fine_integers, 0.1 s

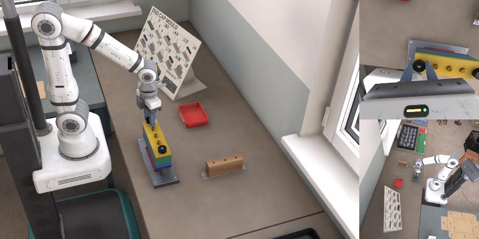R 342 -70 891, -1 0 -100, 25 -97 0, 32. Base. Camera 69 -1370 2015, 22 73 -65, 96 -29 0
34246,-6958,89061,31157,3949,-112,3165,0,0,0

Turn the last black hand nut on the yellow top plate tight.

34335,-7003,89058,31199,-3436,15,76,7,-1,0
